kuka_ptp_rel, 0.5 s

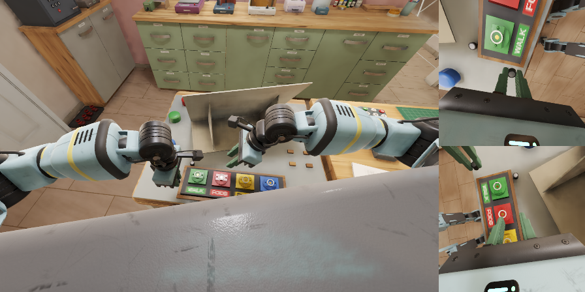R joints 74 48 -81 123 -110 60 -2, 378 -93 133, 13 49 -86, 97 -26 0, 32. L joints 78 31 -87 117 -112 91 -20, 350 91 97, 1 -1 -100, -97 26 -1, 17. Torso joints 504. Base. Head -9 54. Camera 104 -11 599, 58 -9 -81, -16 -99 0

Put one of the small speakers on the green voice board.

R: PTP_REL {A1 8.66, A2 6.97, A3 6.03, A4 -5.29, A5 14.72, A6 10.60, A7 -7.53}
L: PTP_REL {A1 0.80, A2 -10.88, A3 0.10, A4 -11.45, A5 0.14, A6 0.13, A7 -0.65}
L: GRIP(8.7)
